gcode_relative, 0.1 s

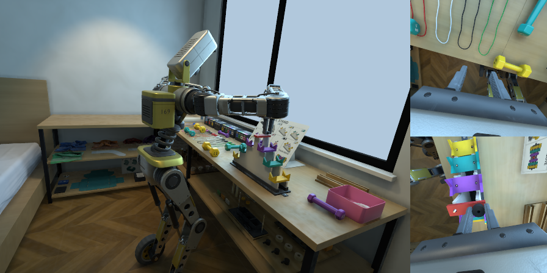R 405 -307 250, 0 0 -100, 99 -12 0, 26. L 420 270 211, 0 0 -100, -14 -99 0, 52. Base. Camera -482 -937 471, 59 77 -25, 80 -59 8

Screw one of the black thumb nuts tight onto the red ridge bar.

T1 G91 G1 X0.0 Y0.0 Z0.0 A0.0 B0.0 C-11.3 S0.1
